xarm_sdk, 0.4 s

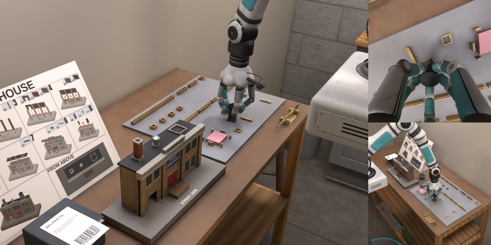R 494 -177 55, 1 0 -100, 96 29 1, 28, tips 0 -21 147, 21 -7 148, 13 18 148, -13 18 147, -21 -7 148. Base. Camera -16 952 690, 45 -74 -49, -84 -54 4
arm.set_servo_cartesian([494.0, -177.0, 55.5, 179.5, 0.5, 107.0])
arm.set_gripper_position(152)
arm.move_thumb(0.0, -21.2, 147.4)
arm.move_index(20.7, -6.6, 147.7)
arm.move_middle(13.4, 18.1, 147.8)
arm.move_ring(-13.3, 18.3, 147.5)
arm.move_little(-20.8, -6.7, 147.7)
base.move(0.0, 0.0, 0.0)

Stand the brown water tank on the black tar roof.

arm.set_servo_cartesian([494.2, -176.6, 64.8, 179.5, 0.4, 107.0])
arm.set_gripper_position(57)
arm.move_thumb(0.0, -8.2, 140.0)
arm.move_index(2.3, -0.5, 136.1)
arm.move_middle(1.9, 1.8, 136.1)
arm.move_ring(-2.3, 2.9, 136.7)
arm.move_little(-1.6, -0.7, 136.1)
base.move(-0.1, 0.0, 0.0)
